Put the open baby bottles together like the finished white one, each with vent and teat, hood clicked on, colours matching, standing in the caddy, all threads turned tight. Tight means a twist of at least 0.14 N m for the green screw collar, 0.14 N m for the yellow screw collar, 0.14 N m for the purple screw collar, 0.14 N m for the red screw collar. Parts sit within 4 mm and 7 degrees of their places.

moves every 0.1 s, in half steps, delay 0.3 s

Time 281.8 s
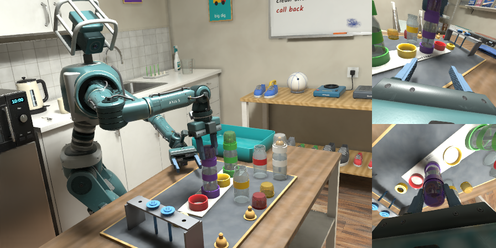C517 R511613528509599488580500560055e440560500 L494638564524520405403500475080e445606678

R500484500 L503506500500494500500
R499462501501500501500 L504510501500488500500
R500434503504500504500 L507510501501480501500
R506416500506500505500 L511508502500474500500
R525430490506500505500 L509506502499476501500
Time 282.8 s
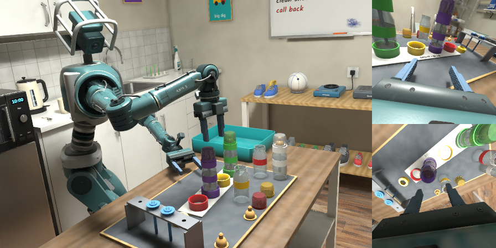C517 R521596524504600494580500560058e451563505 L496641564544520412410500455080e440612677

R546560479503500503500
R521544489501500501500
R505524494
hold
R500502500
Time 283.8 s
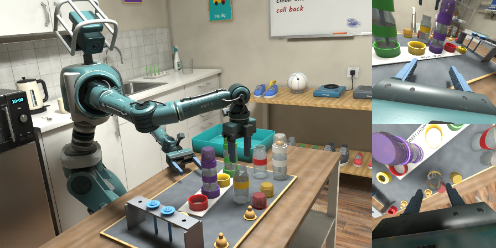C517 R537612517500600500580501560058e463568514 L496641564544520412411499455080e440612677

R500550500
R500538500
R500522500500500497480
hold
R501500499500500500500
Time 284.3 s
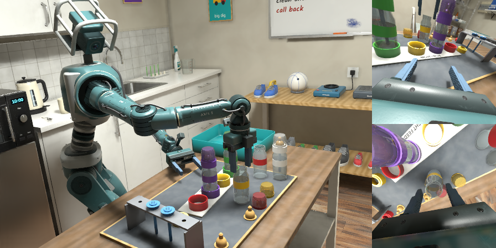C517 R537622517500600500580500560058e462571514 L496641564544520412411499455080e440612677

hold
R500498500
R499484501500498500500
R498468509500496500500
R489450536500488500500
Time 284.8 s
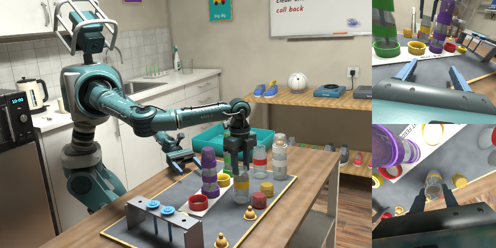C517 R537622517500600500580500560040e462572514 L496641564544520412411499455080e440612677

R481442566500480500500
R472448588500476500500
R466462601500476500500
R456472603500476500500e494494495
R445472601500474500500e493492493
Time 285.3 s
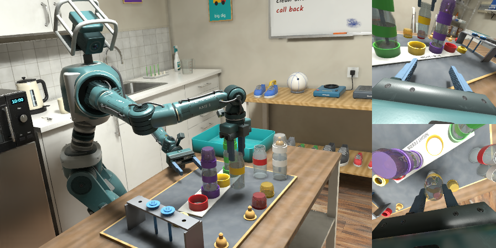C517 R533611529501600500571500570040e461569512 L496641564544520412411499455080e440612677

R430470593501474501500e491492492
R420472584501474501500
R410474570501476501500
R403476561501476501500
R405488552501476501500
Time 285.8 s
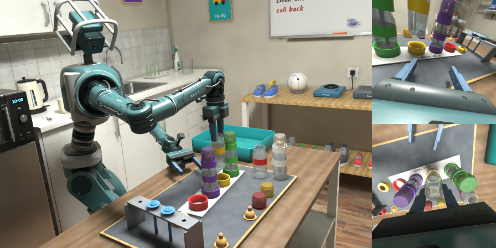C517 R517603555501600500553500585040e459568511 L496641564544520412411499455080e439612677

R415506544501478501500
R443522527501484501500
R472528513501490501500
R490520505
hold
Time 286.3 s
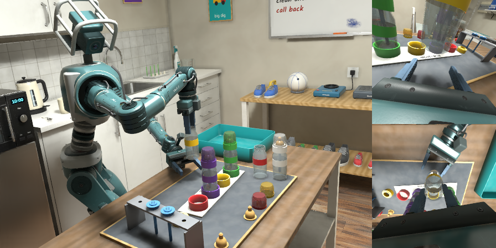C517 R494602568501600500534500594040e454566507 L496641564544520412411499455080e439612677

hold
hold
R504514501
R507534501
R504558501
R501570501
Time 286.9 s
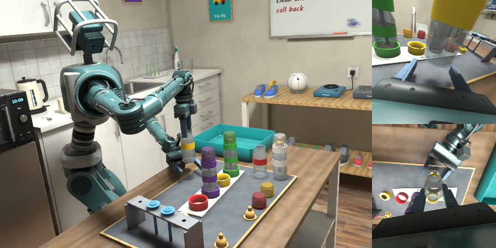C517 R493605568501600501533499594040e453567506 L496641564544520412411499455080e439612677

R500562500
R501546499
R500530500499500499500
R500518500499500499512
R500508500
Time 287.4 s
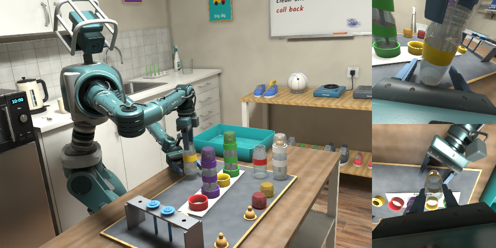C517 R494620568500600501533499594040e452570506 L496641564544520412411499455080e439612677

hold
hold
R500496500
R500482500500498500500
R499462499
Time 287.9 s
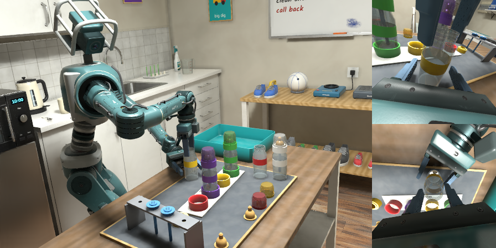C517 R494623568501600500533500594052e452570506 L496641564544520412411499455080e439612677

R495432485500496500500
R491410468501492501500
R482420436500490503500
R474444407499490501500
R466476389500490500500
